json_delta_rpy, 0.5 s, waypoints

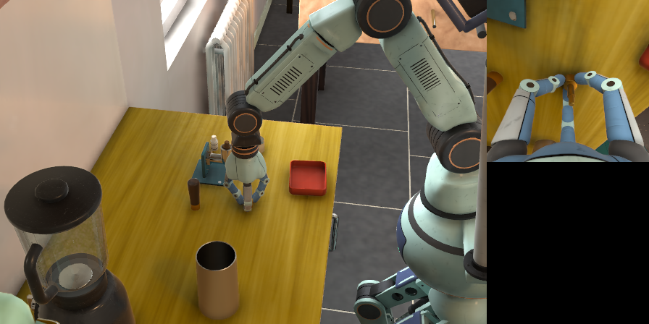R 420 116 917, -1 -1 -100, -98 22 1, 17, tips 0 -14 146, 18 11 145, -13 7 146. Base. Camera 170 1170 1906, 18 -76 -63, -97 -22 -1

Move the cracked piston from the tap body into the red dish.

{"arm": {"position": {"x": 6.3, "y": -8.1, "z": 88.7}, "rotation": {"roll": 0.0, "pitch": -0.1, "yaw": -6.7}, "grip": 0.24, "thumb": {"thumb_x": 0.0, "thumb_y": -10.3, "thumb_z": 0.0}, "index": {"index_x": 3.9, "index_y": 1.7, "index_z": 1.4}, "middle": {"middle_x": -7.3, "middle_y": 4.2, "middle_z": 0.0}}, "base": {"forward": -0.2, "left": 0.0, "turn_left": 0.0}}
